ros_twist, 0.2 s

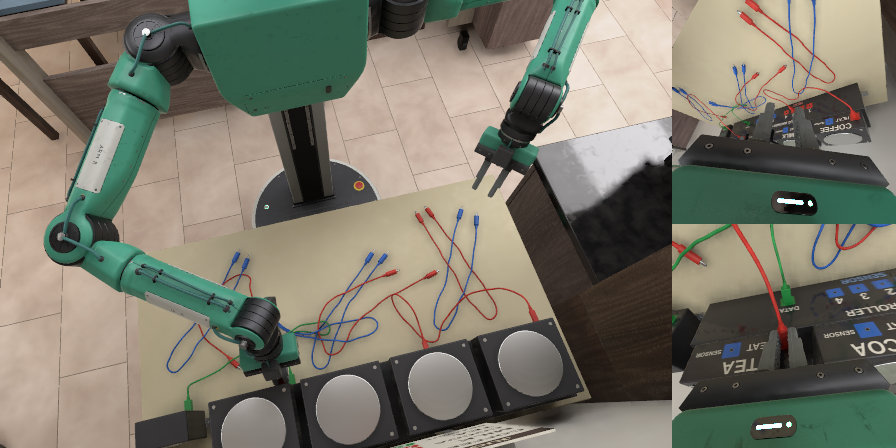R 699 -171 140, 39 0 -92, 1 100 0, 11. L 429 354 260, 35 -36 -86, 72 69 0, 26. Base. Camera 801 -32 1098, -40 5 -91, 23 97 -4

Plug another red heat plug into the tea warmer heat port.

right_twist: {linear: {x: -0.008, y: -0.003, z: 0.000}, angular: {x: 0.00, y: 0.00, z: 0.00}}
right_gripper: {position: 0.000}
left_twist: {linear: {x: 0.000, y: 0.000, z: 0.000}, angular: {x: 0.00, y: 0.00, z: 0.00}}
left_gripper: {position: 0.026}
cmd_vel: {linear: {x: 0.000, y: 0.000}, angular: {z: 0.00}}
